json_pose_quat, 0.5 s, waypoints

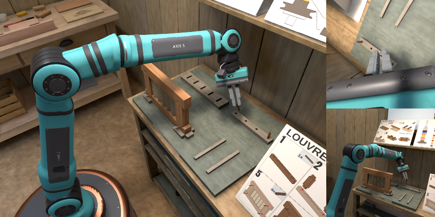R 773 -231 161, -8 -47 -88, -67 68 -30, 7. Base. Camera 246 -649 771, 33 64 -70, 84 -54 -9
{"arm": {"position": [0.773, -0.231, 0.161], "rotation": [0.123, 0.338, -0.908, 0.213], "gripper": 0.007}, "base": [0.000, 0.000, 0.000]}

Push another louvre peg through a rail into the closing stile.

{"arm": {"position": [0.674, -0.102, 0.240], "rotation": [-0.141, 0.174, -0.944, 0.243], "gripper": 0.008}}
